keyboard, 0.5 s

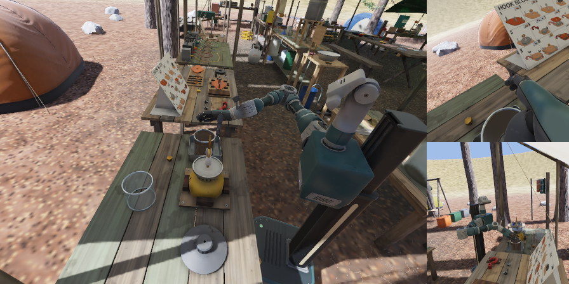R 8 530 785, -62 60 -51, -65 -2 76, 96, tips 16 -29 114, 22 128 108, 4 128 110, -13 125 109, -28 117 93. Camera 1441, 5 62 78, 100 -8 0

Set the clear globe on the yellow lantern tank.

> a68 r17 s84 k1 q13 thumb 0 0 -1 middle 0 -3 2 ring 0 2 0
